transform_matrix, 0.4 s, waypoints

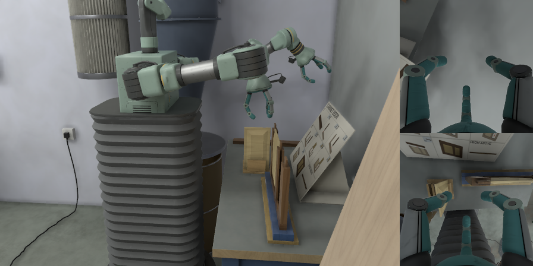R 462 -16 278, 20 -9 -98, -50 -86 -2, 63, tips 0 -39 147, 34 20 146, -34 20 147. L 737 334 387, 71 19 -68, 17 89 42, 82, tips 0 49 147, 42 -25 147, -42 -25 147. Base. Camera 382 -1265 600, -13 94 -31, 99 13 -2
right matrix: 0.841 -0.505 0.195 0.462 -0.497 -0.863 -0.090 -0.016 0.214 -0.022 -0.977 0.278; gripper: 0.063; thumb: 0.000 -0.039 0.147; index: 0.034 0.020 0.146; middle: -0.034 0.020 0.147
left matrix: -0.683 0.165 0.711 0.737 0.413 0.891 0.189 0.334 -0.602 0.423 -0.677 0.387; gripper: 0.082; thumb: 0.000 0.049 0.147; index: 0.042 -0.025 0.147; middle: -0.042 -0.025 0.147
base: 0.000 0.000 0.000

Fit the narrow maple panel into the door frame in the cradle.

right matrix: 0.974 -0.079 0.215 0.433 -0.080 -0.997 -0.002 0.045 0.214 -0.015 -0.977 0.253
left matrix: -0.683 0.166 0.711 0.737 0.413 0.891 0.190 0.334 -0.602 0.423 -0.677 0.387; gripper: 0.083
